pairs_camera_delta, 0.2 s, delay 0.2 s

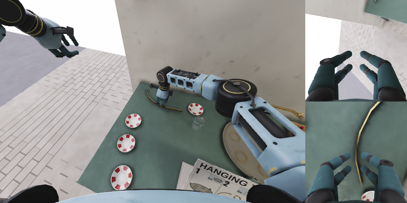R 62 4 729, 0 61 79, 43 -72 55, 22, tips 19 -19 131, 19 19 131, -19 19 131, -19 -19 131. L -329 -217 456, 0 -4 100, 0 100 4, 17, tips 19 17 131, 19 -17 131, -19 -17 131, -19 17 131. Base. Head 0 52. Camera 635, 0 -61 -79

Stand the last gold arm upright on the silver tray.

R: position x=+1 y=+3 z=+4 grip=-1 index index_x=+0 index_y=+0 index_z=+0 middle middle_x=+0 middle_y=+0 middle_z=+0 ring ring_x=+0 ring_y=+1 ring_z=+0 | L: position x=+0 y=+0 z=+0 thumb thumb_x=+0 thumb_y=+1 thumb_z=+0 middle middle_x=+0 middle_y=+0 middle_z=+0 ring ring_x=+0 ring_y=+0 ring_z=+0 | base forward=+0 left=+0 turn_left=+0.0
